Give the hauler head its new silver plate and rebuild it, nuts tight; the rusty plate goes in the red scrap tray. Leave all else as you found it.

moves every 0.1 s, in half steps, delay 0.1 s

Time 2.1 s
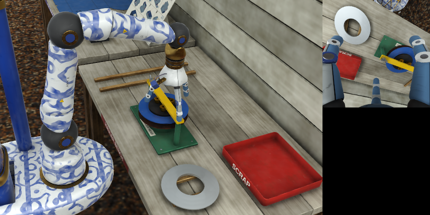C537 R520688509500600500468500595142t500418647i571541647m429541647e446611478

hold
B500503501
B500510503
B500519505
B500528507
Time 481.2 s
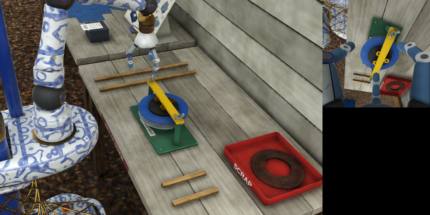C537 R495696583500600500596500526100t500442647i550529647m449529647e427615545

R493490490
hold
hold
hold
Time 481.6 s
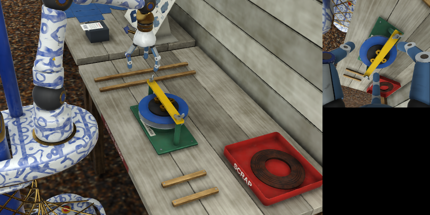C537 R494694581500600500591500541100t500442647i550529647m449529647e426613540

hold
hold
hold
hold
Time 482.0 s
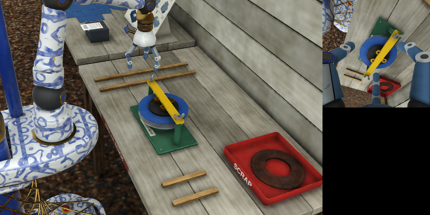C537 R494694581499600500591501541100t500442647i550529647m449529647e426613540

hold
hold
hold
hold
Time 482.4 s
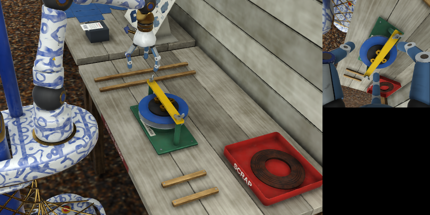C537 R494694581499600500591501541100t500442647i550529647m449529647e426613540

done
